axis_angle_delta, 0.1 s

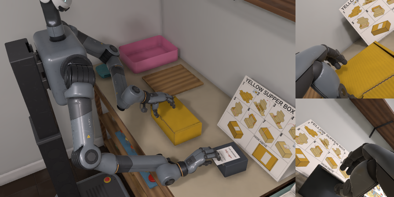R 494 -503 84, 86 -11 -51, 50 -6 86, 32, tips 17 22 124, 26 71 125, 6 71 125, -15 71 121. L 449 -165 134, 31 1 -95, -95 -1 -31, 78, tips 17 0 123, 28 -94 125, 6 -94 124, -17 -94 121. Base. Camera -108 -1217 1123, 32 73 -61, 89 -45 -6

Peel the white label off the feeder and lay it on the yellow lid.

right position: 1.2 -0.2 -0.1; rotation: -0.02 0.96 -0.28 0.2; gripper: 3.2; thumb: 0.0 0.0 0.0; index: 0.0 0.0 0.0; middle: 0.0 0.0 0.0; ring: 0.0 0.0 0.0
left position: 0.0 0.0 0.0; thumb: 0.0 0.0 0.0; index: 0.0 -0.1 0.0; middle: 0.0 0.0 0.0; ring: 0.0 0.0 0.0
base: 0.0 0.0 0.0
